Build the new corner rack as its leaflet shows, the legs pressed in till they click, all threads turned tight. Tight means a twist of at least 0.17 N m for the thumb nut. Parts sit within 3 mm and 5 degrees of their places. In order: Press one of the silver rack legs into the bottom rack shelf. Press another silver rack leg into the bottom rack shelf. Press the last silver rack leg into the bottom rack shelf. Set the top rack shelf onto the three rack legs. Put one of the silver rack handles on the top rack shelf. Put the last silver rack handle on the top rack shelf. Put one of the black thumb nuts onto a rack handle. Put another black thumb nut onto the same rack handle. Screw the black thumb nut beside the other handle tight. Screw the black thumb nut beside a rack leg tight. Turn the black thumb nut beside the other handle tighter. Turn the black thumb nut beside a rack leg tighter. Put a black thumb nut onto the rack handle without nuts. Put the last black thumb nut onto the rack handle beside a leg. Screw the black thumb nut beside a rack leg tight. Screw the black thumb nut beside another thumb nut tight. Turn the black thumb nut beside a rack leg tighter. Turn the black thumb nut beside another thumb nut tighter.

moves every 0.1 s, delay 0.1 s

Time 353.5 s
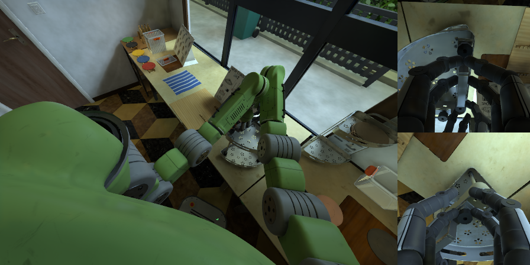C558 R575648368500600501597500477014t518485647i518515646m482518648r482484647e562597292 L551643347500600500443500582000t518505642i518494641m482486647r482512646e496601296

R499500497500508500500r500505498 Lt500485491i500522486m500538477r500466479
R499500497500508500500m500490497 Lt500492495i500513493m500530484r500474486
R499500497500509500500 Lt500498499i500504499m500521491r500483493
R499499497500509501500m500490497 Lt500505502i500494503m500511496r500493498
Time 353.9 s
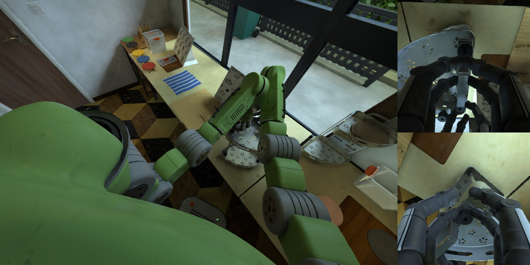C558 R575648368501600500594499466014t518485647i518515646m482518647r482485647e562597292 L550643347500600500443500582000t518505642i518494642m482486647r482512646e495601296

R498500497500508501500m500489497 Lt500507503i500491504m500507498r500497499
R498500497500508500500
R498500497500509500500m500489496 Lt500494497i500509496m500521491r500482492
R498500497500509501500m500489496 Lt500480489i500527484m500536479r500467481
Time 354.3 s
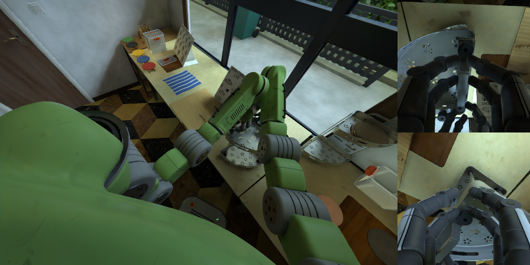C558 R576647368501600501590499456014t518485647i518515646m482517647r482485647e562598292 L550643347500600500443500582006t518510644i518488645m482486647r482514646e495601296

R498500497500508501500m500489496 Lt500474484i500536476m500544470r500459472
R498500497500508500500m500489496 Lt500481489i500526483m500541473r500461475
R498501497500509500500 L500499500500500500500t500488494i500517490m500533481r500469483
R497500496500509501500m500489496 Lt500495497i500508496m500524488r500478489
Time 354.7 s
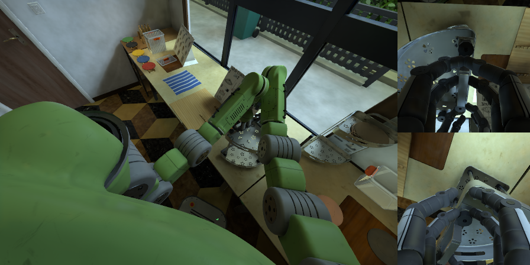C558 R577647368501600501584499446014t518485647i518515646m482516647r482486646e562598292 L550643347500600500443500582000t518504642i518495641m482487647r482513646e495601296

R497500496500509501500 Lt500502501i500499501m500515494r500487495
R497500496499509501500 L499499499t500508503i500490504m500506498r500496499
R496501497499507501500m500488496r500503499
R495501497500505501500 Lt500501500i500499500m500512495r500490496
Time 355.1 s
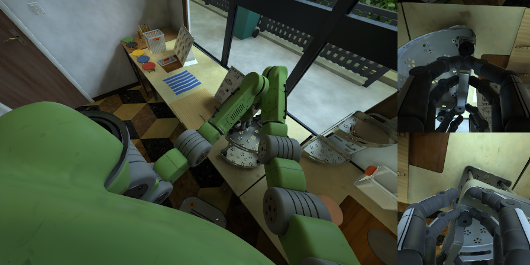C558 R577647367501600500578499437014t518485647i518515646m482514646r482486646e562598292 L550643347500600500443500582007t518511644i518488645m482486647r482514647e495601296

R496500497t500495500i500505500m500496497r500496499 Lt500486493i500520490m500528485r500473486
Rt500493500i500508500m500502498r500493499 Lt500474485i500535477m500541472r500460474
R497501498500500501500i500507500m500504499r500493499 Lt500477486i500532478m500543470r500459472
R497500498m500506500r500494500 Lt500484491i500522486m500537477r500465479
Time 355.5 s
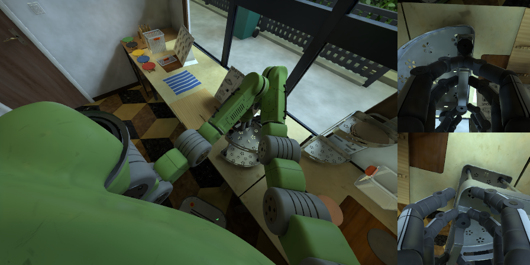C558 R577648367501600501577500436026t518479647i518521646m482514644r482480645e562599292 L550643347500600500443500582000t518504642i518495641m482487646r482512646e495601296

R497499497500500500500m500506501r500497501 Lt500491495i500513493m500529485r500474486
Rm500506502 Lt500498499i500504499m500520492r500483493
R498499498m500505502 Lt500505502i500494503m500510497r500493498
Rm500504501 Lt500507503i500491504m500507498r500496499
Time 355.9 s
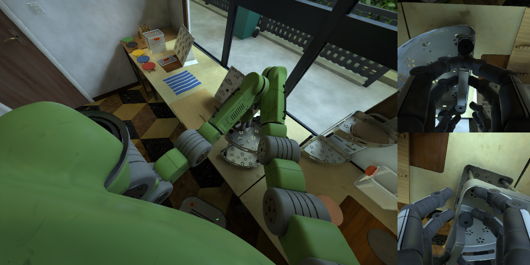C558 R576648367501600500577500436028t518478647i518522646m482521646r482477646e562599291 L551643347500600500443500582000t518506643i518493642m482486647r482513646e496601296

Rm500503501 Lt500506502
Rm500501500 Lt500495497i500507496m500520491r500483492
Lt500481490i500526485m500535480r500468482
Lt500474484i500536475m500544469r500459471
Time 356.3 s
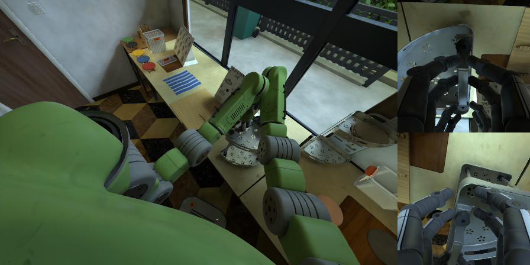C558 R576648367501600500577500436028t518478647i518522646m482523646r482477646e562599292 L551643347500600500443500582000t518505642i518494642m482487647r482513646e496601296

Lt500482489i500526483m500541473r500462475
Lt500489494i500517491m500533481r500470483
Lt500496498i500508497m500524488r500479490
Ri500501501 Lt500503501i500498502m500514494r500489496
L499499499t500508503i500491504m500507498r500496499
hold
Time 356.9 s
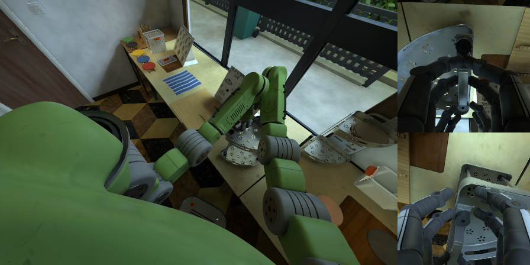C558 R576648367501600500577500436029t518478647i518522647m482523646r482477646e562599292 L551643347500600500443500582000t518508643i518492643m482486647r482513646e496601296

Ri500501500 Lt500499500i500500499m500514495r500489496
R499499498 Lt500484492i500521488m500531483r500472485
Lt500473484i500535476m500543470r500460473
Li500530480m500543470r500459472
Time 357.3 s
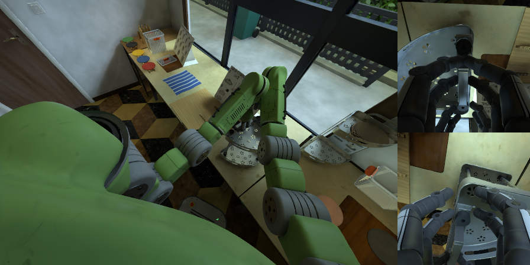C558 R576648367501600500577500436029t518478647i518523647m482523646r482477646e562599291 L551643347500600500443500582000t518505642i518495641m482487647r482513646e496601296

Lt500486492i500521488m500537478r500466480
Lt500492496i500512494m500528485r500475487
Lt500499499i500503499m500519491r500484493
Lt500506502i500493504m500509497r500494498
Lt500507503i500490505m500507498r500496499
Li500492504
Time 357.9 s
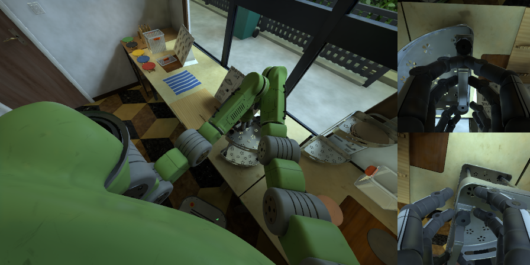C558 R576648367501600500577500436029t518478647i518523647m482523646r482477646e562599291 L551643347500600500443500582004t518509644i518490644m482486647r482514646e496601296

Lt500492496i500511494m500523489r500480491
Lt500479488i500530481m500537477r500466479
Lt500474484i500536475m500544469r500459472
Lt500482490i500525484m500540474r500463476
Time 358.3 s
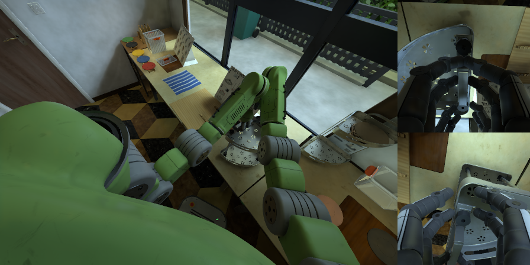C558 R576648367501600500577500436029t518478647i518523647m482523646r482477646e562599291 L551643347500600500443500582000t518504641i518495641m482487647r482512646e496601296

Ri500500499 Lt500489494i500516491m500533482r500471484
Lt500496498i500507497m500524489r500479491
Lt500503501i500498502m500515495r500489496
Lt500508503i500490504m500507498r500496499
hold
Lt500502501i500497501m500511496r500492497
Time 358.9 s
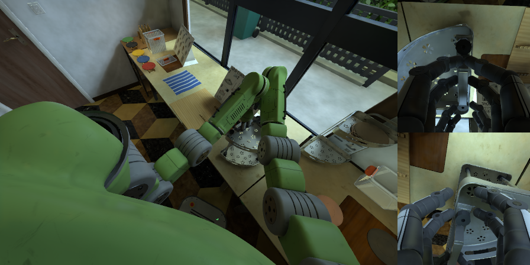C558 R576648367501600500577500436028t518478647i518522646m482523646r482477646e562599292 L551643347500600500443500582007t518511644i518488645m482486648r482514647e496600296

Ri500500501 Lt500486494i500518491m500528486r500475488
Lt500475486i500534479m500541473r500462476
Lt500476485i500533477m500544469r500459472
Lt500484491i500523486m500538476r500465478
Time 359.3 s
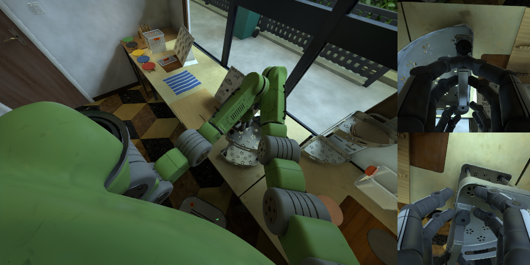C558 R576648367501600500577500436028t518478647i518522647m482523646r482477646e562599291 L551643347500600500443500582000t518505642i518494642m482487647r482513646e496601296

Lt500491495i500514493m500530484r500473486
Ri500501500 Lt500498499i500505498m500521490r500482492
Lt500504502i500496503m500512496r500492497
Lt500507503i500491504m500507498r500496499
Lt500506502
Lt500495497i500506496m500519491r500483492
Lt500481490i500526485m500535480r500468482
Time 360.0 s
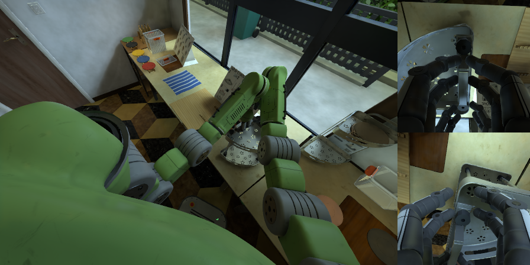C558 R576648367501600500577500436029t518478647i518523647m482523646r482477646e562599292 L551643347500600500443500582008t518511645i518487645m482486648r482514647e496600296

Lt500474484i500536475m500544469r500459472
Lt500481488i500527482m500542471r500461474
Lt500488493i500518489m500534480r500469482
Lt500495497i500509496m500526487r500477489
Lt500501500i500500501m500516493r500487494
Lt500508503i500490504m500507498r500496499
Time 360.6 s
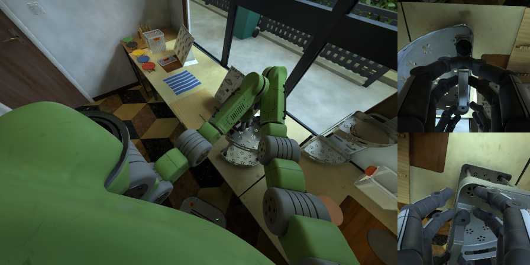C558 R576648367501600500577500436029t518478647i518523647m482523646r482477646e562599291 L551643347500600500443500582000t518505642i518494642m482487647r482513646e496601296

hold
Lt500503501i500496501m500511496r500492497
Lt500487494i500517491m500527486r500475488
Lt500476486i500533479m500541473r500462476
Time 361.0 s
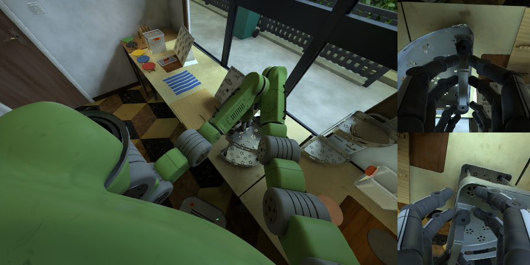C558 R576648367501600500577500436029t518478647i518523647m482523646r482477646e562599292 L551643347500600500443500582008t518511644i518487644m482486647r482514646e496601296

Lt500476485i500533477m500543469r500459472
Ri500499500 Lt500483490i500524485m500540474r500463476
Lt500489494i500516491m500533481r500471483
Lt500496498i500507497m500524488r500479490
L499499500t500503501i500497502m500514494r500489496
L500499501t500508503i500490505m500507498r500496499
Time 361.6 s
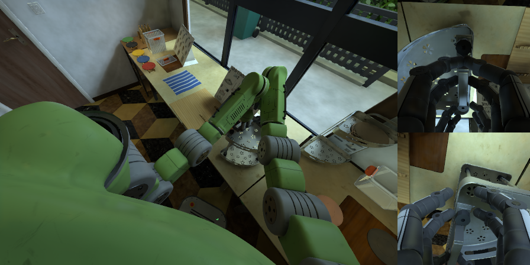C558 R576648367501600500577500436028t518478647i518522647m482523646r482477646e562599292 L551643348500600500443500582000t518506642i518494641m482487647r482513646e496601296

L500499502
Ri500501500 L500500501t500501500i500499500m500513495r500490496
Lt500485493i500520489m500529485r500474486
Lt500474485i500535477m500542472r500461474
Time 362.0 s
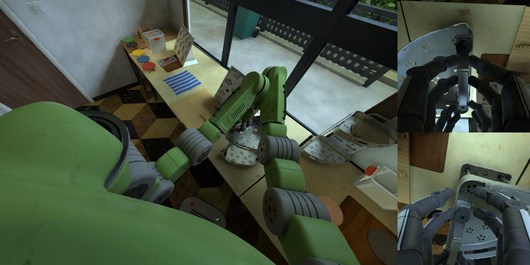C558 R576648367501600500577500436028t518478647i518521646m482523646r482477646e562599291 L551643348500600500443500582000t518508642i518492643m482487647r482513646e496600297

L499499499t500477486i500531479m500543470r500459472
Lt500485491i500522487m500537477r500465479
Ri500502501 Lt500492496i500513494m500529485r500473487
Lt500498499i500504499m500520491r500483493
Lt500505502i500494503m500510496r500492497
Lt500507503i500491504m500506498r500496499
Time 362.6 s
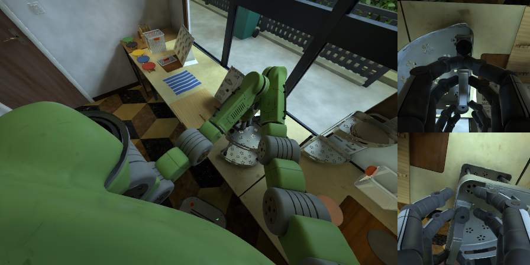C558 R576648367501600500577500436028t518478647i518522647m482523646r482477646e562599291 L551643348500600500443500582000t518506642i518493642m482487647r482513646e496600297

Ri500503500
Lt500494497i500509496m500521491r500482492
Lt500480489i500528484m500536479r500467481
Lt500474484i500536475m500544469r500459472
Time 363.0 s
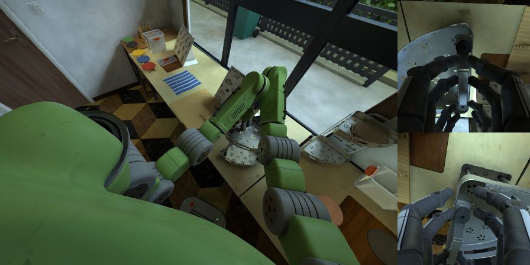C558 R576648367501600500577500436028t518478647i518522646m482523646r482477646e562599292 L551643348500600500443500582000t518505642i518494642m482487647r482513646e496600297

Lt500481489i500526482m500541472r500461475
Ri500503501 Lt500488494i500517490m500533481r500469483
Lt500495498i500508496m500525488r500478490
Lt500502501i500499501m500515494r500487495
Lt500508503i500491504m500506498r500496499
Ri500504500 Li500491503
Lt500501500i500499500m500513495r500490496
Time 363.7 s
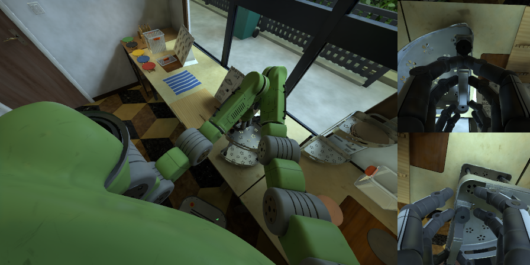C558 R576648367501600500577500436028t518478647i518522647m482523646r482477646e562599292 L551643348500600500443500582003t518509644i518490644m482486647r482514647e496600297

Lt500486493i500519490m500529485r500474487
Lt500474485i500534478m500542472r500461474
Lt500477486i500532478m500544469r500459472
Ri500503501 Lt500485491i500522487m500537477r500466479
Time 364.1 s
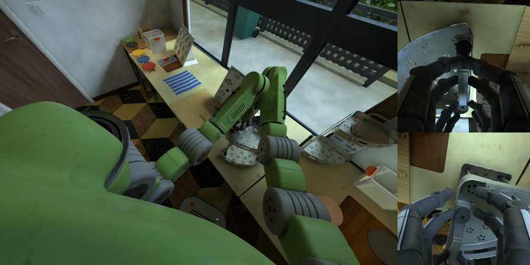C558 R576648367501600500577500436029t518478647i518522646m482523646r482477646e562599291 L551643348500600500443500582000t518504642i518495641m482487647r482512646e496600297

Lt500492495i500513493m500529484r500474486
Lt500498499i500504499m500520491r500483493
Lt500505502i500495503m500511496r500493497
Ri500503501 Lt500507503i500491504m500507498r500496499
Lt500506502
Lt500494497i500508496m500521491r500482492
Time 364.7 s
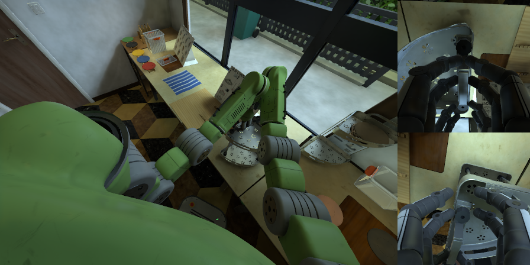C558 R576648367501600500577500436028t518478647i518522647m482523646r482477646e562599292 L551643348500600500443500582008t518511645i518488645m482486648r482514647e496600297

Lt500480489i500527484m500536479r500467481
Lt500474484i500536476m500544469r500459472
Lt500481489i500526483m500541472r500462475
R497499499500489500500 Lt500488494i500517490m500533481r500469483
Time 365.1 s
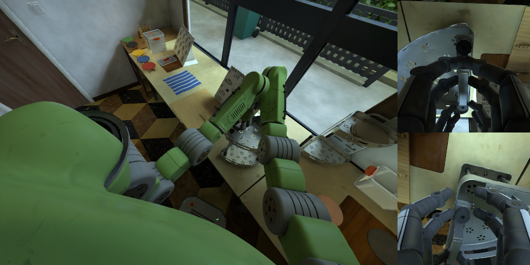C558 R576648367501600500577500436028t518478647i518522647m482523646r482477646e562599291 L551643348500600500443500582000t518504642i518495641m482487647r482513646e496600297

R494499500500472500500i500504501 Lt500495498i500508496m500525488r500478490
R491499500500460501500i500501500 Lt500502501i500499501m500515494r500487495
R490499498499457501500i500498499 Lt500508503i500490504m500506498r500496499
R492499498500469500500t500506500i500492499m500495500r500506500
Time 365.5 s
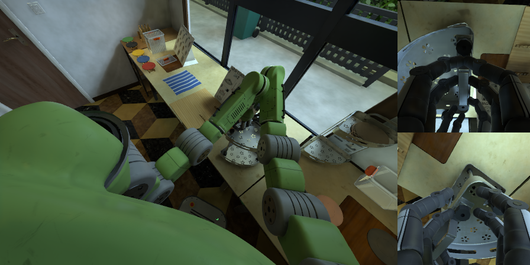C558 R573648367500600500599500483031t518478647i518525647m482523646r482477646e561597292 L551643349500600500443500582000t518507643i518492643m482487647r482514647e496600297

R496499498500487500500t500510500i500487499m500489500r500500501 Lt500504501i500494502
Rt500505499i500492498m500494499r500507498 Lt500489495i500515493m500524489r500478490
R500500498500500500500t500512494i500481492m500480492r500521492 Lt500476487i500532481m500538476r500464478
Rt500520489i500470483m500468482r500535482 Lt500474484i500535476m500543469r500458471
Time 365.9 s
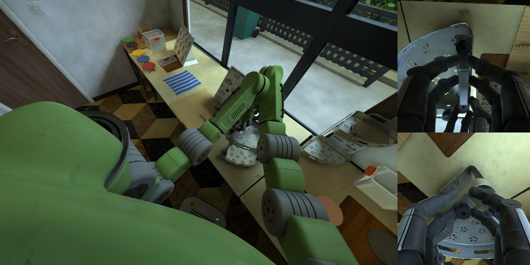C558 R572648367500600499600500495009t518487645i518512644m482517646r482482646e561597292 L551643349500600500443500582000t518505642i518494642m482488647r482514646e496600297

Rt500524486i500467478m500462476r500540476 Lt500483490i500525484m500539474r500462476
Rt500517489i500476484 Lt500490494i500516491m500531482r500470484
R500498499t500510494i500486492m500470484r500530484 Lt500497498i500507497m500522489r500479490
Rt500503498i500495498m500479491r500522491 Lt500503501i500497502m500512495r500488496
Rt500496501i500504502m500488496r500512496 Lt500508503i500491504m500505498r500495499
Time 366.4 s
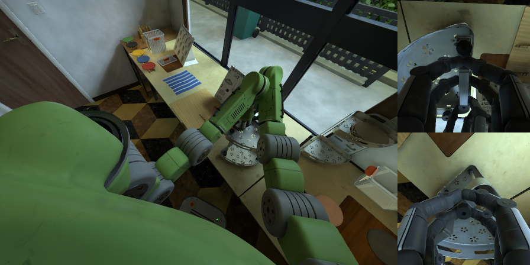C558 R572648367500600499600500495000t518493642i518503640m482516645r482484645e561597292 L551643349500600500443500582000t518506642i518494642m482488647r482514646e496600297

Rt500490503i500514505m500498499r500502499 Lm500506498
Rt500490504i500515505m500499500r500501500 Lt500498499i500503499m500515494r500485494
R500499498500501500500t500497501i500505502m500492497r500509497 Lt500483492i500523488m500531483r500470484
R500499498500504500500t500513494i500483491m500477489r500524489 Lt500473484i500536475m500543470r500457471
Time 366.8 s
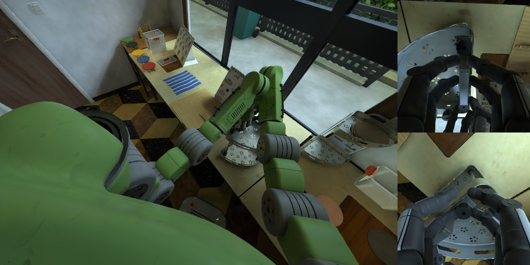C558 R572648367500600499600500494016t518483645i518516645m482517646r482482646e561596292 L551643349500600500443500582000t518506642i518494642m482488647r482514647e496600297

R501499498500507500500t500525487i500467480m500464479r500538478 Li500529479m500542470
R501499498500508500500t500522488i500469481m500462477r500539476 Lt500486492i500520488m500534479r500466480
R501498499500508500500t500512493i500482490m500467481r500535480 Lt500493496i500511494m500526486r500474487
R501498499500508499500t500506497i500491496m500475488r500526487 Lt500500499i500502499m500517492r500483493
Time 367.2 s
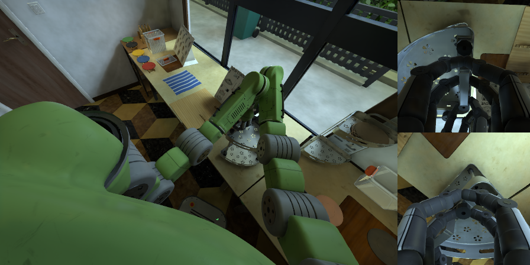C558 R573648367499600499599500483000t518493641i518503639m482515645r482483645e561597292 L551643349500600500443500582000t518505642i518495642m482488647r482514646e496600297

R501498499501508499500t500499500i500501501m500484494r500518493 Lt500507502i500492503m500507497r500493497
R500498499501508500500t500492503i500510504m500494498r500508498 Lt500508503i500491504m500505498r500495498
R501498498500508500500t500488504i500516506m500501500r500501500 Lt500506502r500494498
R501499498500508500500t500491504i500513505 Lt500490496i500513494m500523489r500477490
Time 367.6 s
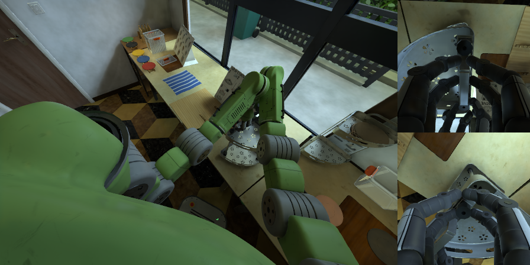C558 R573648367500600500596500472009t518486644i518511643m482517646r482482646e561597292 L551643349500600500443500582010t518512644i518487645m482487647r482515647e497600297

R501499498500508500500t500507497i500492496m500483493r500518492 Lt500477488i500531481m500537477r500463478
R501499498500508500500t500522489i500471484m500468483r500534482 Lt500474484i500535475m500542470r500457471
R501499499500508500500t500526486i500465478m500462477r500540476 Lt500483490i500524484m500538475r500461476
R501498499500508500500t500517490i500477485 Lt500490495i500515492m500530483r500469484
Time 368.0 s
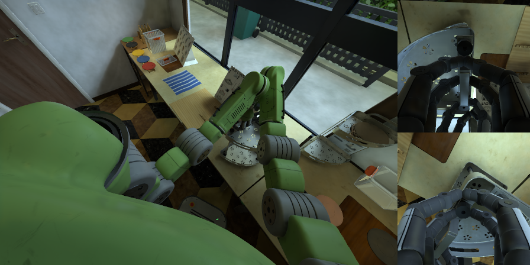C558 R573648367499600499592500461000t518493641i518503639m482514644r482484645e561598292 L551643349500600500443500582000t518504641i518495641m482489646r482514646e497600297

R502498499501506499500t500509495i500487493m500472485r500530484 Lt500497498i500506497m500521490r500478490
R503498500501503499500t500503498i500495498m500484492r500521490 Lt500503501i500497502m500511495r500487495
Rt500500499i500499499m500487494r500518492 Lt500508503i500490504m500505498r500494498
Rt500492502i500509503m500497499r500507497
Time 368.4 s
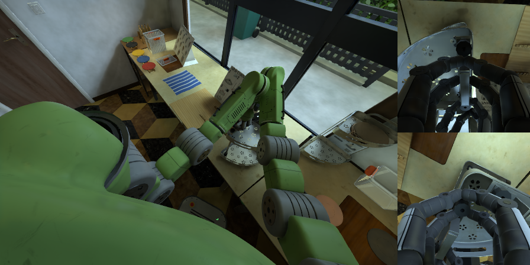C558 R574648367499600500590500456000t518492641i518504640m482512643r482485645e562598292 L551643349501600500443500582001t518508643i518492643m482488647r482516647e497600297

Rt500485505i500519507m500507502r500496501 Lt500498500i500502499m500514494r500485494
Rt500484505i500521507m500510503r500492502 Lt500483492i500523488m500529484r500469484
Ri500515505m500511503r500492502 Lt500473484i500537475m500542471r500456471
Rt500496501i500506501m500509502r500493501 Li500529480m500541471
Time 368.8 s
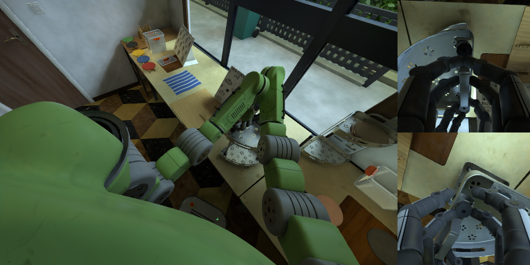C558 R574648367500600500590500456031t518476646i518523646m482521646r482479646e562598292 L551643349500600500443500582000t518505642i518495641m482489646r482514646e497600297

Rm500503500r500498500 Lt500486492i500520488m500534479r500465480
R499499498t500501501 Lt500493496i500511494m500526486r500474487
Rt500501500i500499500m500498500 Lt500500499i500502500m500517493r500483493
Rt500501500r500501500 Lt500507503i500492504m500507498r500493498
Rt500501500m500499500 Lt500508503i500490504m500505498r500495498
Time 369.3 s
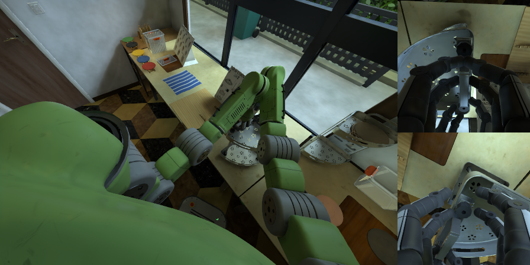C558 R574648367500600500590500456032t518476647i518524646m482523647r482477647e562598292 L551643349500600500443500582000t518506642i518494642m482488647r482514647e496600297

Lt500506502r500494498
Rt500501500i500499500 Lt500493497i500508496m500518492r500482492
Lt500480490i500527485m500533481r500467482
Lt500473484i500537475m500542470r500457471
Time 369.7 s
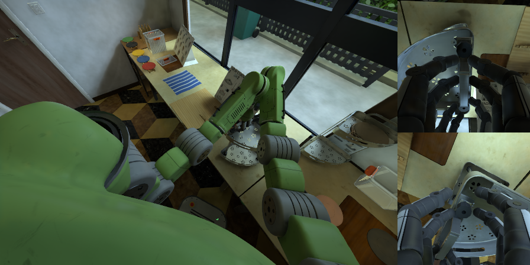C558 R574648367500600500590500456030t518477647i518523646m482522647r482477647e562598292 L551643349500600500443500582002t518508643i518490643m482488647r482515647e497600297

Lt500481488i500527481m500540472r500459473
Lt500488493i500518489m500533480r500467481
Lt500495497i500509495m500524488r500476488
Lt500502501i500500501m500515494r500485494
Lt500508503i500490504m500505498r500495498
hold
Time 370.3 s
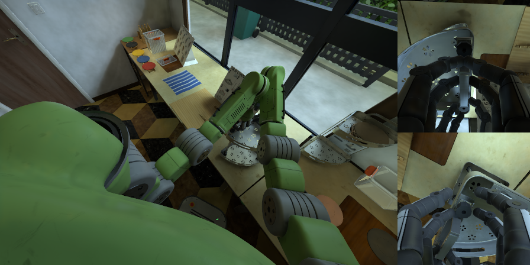C558 R574648367500600500590500456030t518477646i518523646m482522647r482477647e562598292 L551643349500600500443500582000t518507642i518494642m482488647r482515646e497600297

Lt500502501i500496502m500509497r500490497
Lt500487494i500518491m500526487r500474488
Lt500475486i500534478m500539474r500460475
Lt500476486i500533477m500542471r500458472
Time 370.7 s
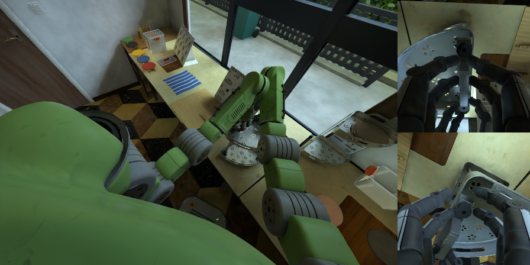C558 R574648367500600500590500456030t518477646i518523646m482522647r482477647e562598292 L551643349500600500443500582000t518506642i518494642m482488647r482514646e497600297

Lt500484491i500523486m500537477r500463478
Lt500491495i500514492m500529484r500471485
Lt500498498i500505498m500520491r500480491
Lt500505501i500496502m500510496r500490496
R499499499500496500500 Lt500508503i500491504m500505498r500495498
R499499500500486500500
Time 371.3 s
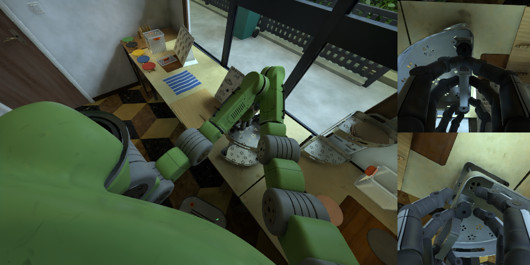C558 R574648367500600500590500456030t518477646i518523646m482522647r482477647e562598292 L551643349500600500443500582000t518508642i518493642m482488647r482515647e497600297

R498499502500477500500 Lt500496499i500505498m500516493r500483493
R496499502500474500500 Lt500481491i500524486m500532482r500468483
R496499501500477500500t500504500i500497500m500496500r500504500 Lt500473483i500536475m500542470r500457471
R498499500501487500500t500509500i500491500m500490500r500502500 Lt500480487i500528481m500541472r500459473
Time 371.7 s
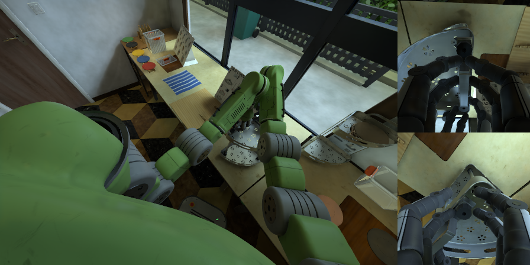C558 R573648368500600499599500488030t518477646i518523646m482522647r482477647e561595293 L551643349500600500443500582000t518505642i518494641m482488646r482514646e496600297

Rt500504499i500494498m500494498r500507498 Lt500487492i500519489m500534480r500467481
Rt500503498i500493497m500492496r500510496 Lt500494497i500510495m500525487r500475488
R500500498500500500500t500501498i500495497m500491496r500512496 Lt500501500i500501500m500516493r500484493
Rt500507498i500491497m500486496r500514496 Lt500508503i500491504m500506498r500494498
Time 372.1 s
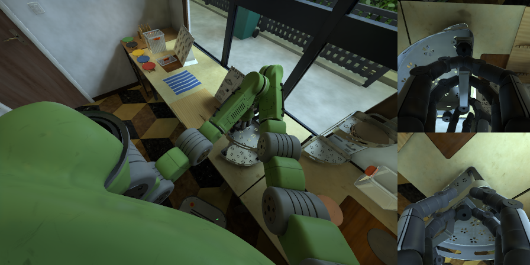C558 R573648369500600500600500495015t518483645i518515644m482519646r482481645e561596293 L551643349500600500443500582000t518505642i518494641m482488646r482514646e496600297

Rt500507498i500491498m500485496r500514496 Li500490504r500495498
Rt500507499i500492498m500484495r500515496 Lt500504502i500494503m500508498r500492498
R499499498t500504499i500494499m500483494r500516495 Lt500489495i500515493m500524488r500475489
Rt500503499i500495498m500482493r500517494 Lt500476487i500532480m500538476r500462477
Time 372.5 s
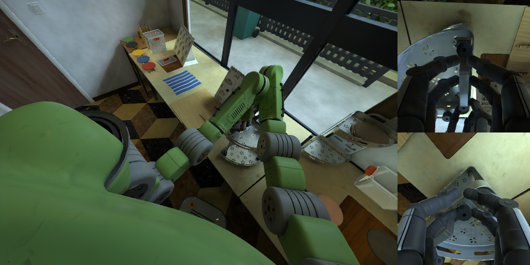C558 R573648369500600500600500495000t518491643i518506642m482518646r482482646e561596293 L551643349500600500443500582009t518512644i518486645m482487647r482515647e497600297

Rt500503498i500495498m500481492r500519493 Lt500475484i500534476m500542470r500457471
Lt500484490i500523485m500537476r500462476
Rt500496501i500506502m500490497r500508497 Lt500491494i500515492m500529483r500470484
R500499498500504500500t500493503i500510504m500495499r500504499 Lt500498499i500505498m500521490r500479491
